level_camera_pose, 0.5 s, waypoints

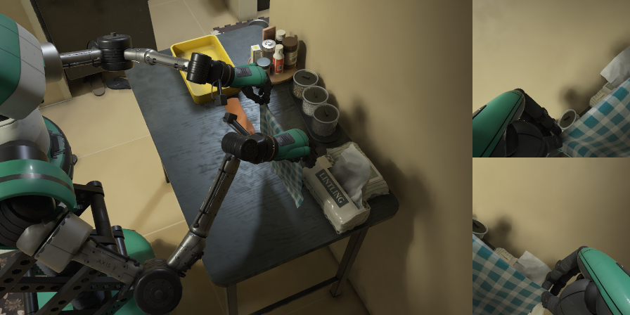R 134 861 667, 32 94 12, 83 -34 44, 0, tips 16 42 122, 21 56 125, 4 57 125, -13 52 122, -28 54 109. L 55 860 868, 32 94 14, -90 35 -25, 0, tips 15 -40 125, 21 -53 126, 4 -50 127, -13 -47 122, -28 -49 109. Base. Camera 1127, -2 79 61, 100 2 0
R534715417532594512583466544000t500500500i500500500m500500500r500500500l500500500 L514715467532594514410535475000t500500500i500500500m500500500r500500500l500500500 B500500500

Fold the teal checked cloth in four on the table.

R534715417533594512583466544000t500507497i499495498m500497499 Lt501482493i499511496m501507496r500499500l500499500
